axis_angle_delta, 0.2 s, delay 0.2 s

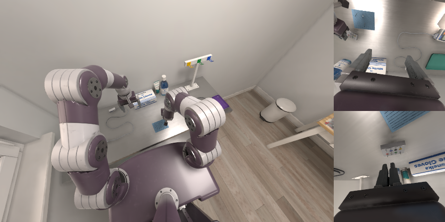R 489 -193 60, 65 -19 -74, 28 96 0, 9. L 463 57 253, 0 0 -100, 0 100 0, 94. Camera 8 -23 857, 50 -18 -85, -33 -94 0

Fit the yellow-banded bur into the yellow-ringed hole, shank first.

right position: 0.0 0.0 -1.1; gripper: 0.9
left position: 0.0 0.0 0.0
